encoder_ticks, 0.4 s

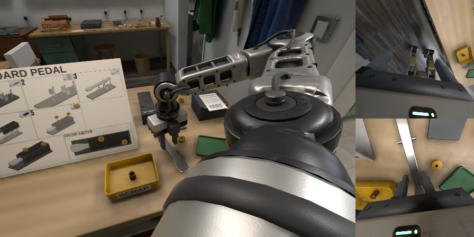R joints 72 95 -90 127 -100 75 -117, 286 -382 35, 0 0 -100, -49 -87 0, 34. L joints 132 43 -102 107 -56 98 -117, 367 168 315, 0 0 -100, 0 -100 0, 110. Torso joints 386. Base. Head -61 40. Camera 81 -74 449, 37 -67 -64, -87 -49 0
2872,3128,1020,3497,913,2900,716,34,3551,2542,890,3265,1410,3167,716,110,386,0,0,2048,1355,2502

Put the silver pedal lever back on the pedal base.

2844,3112,998,3483,882,2859,724,34,3551,2542,890,3265,1410,3167,716,110,386,0,0,2048,1355,2502
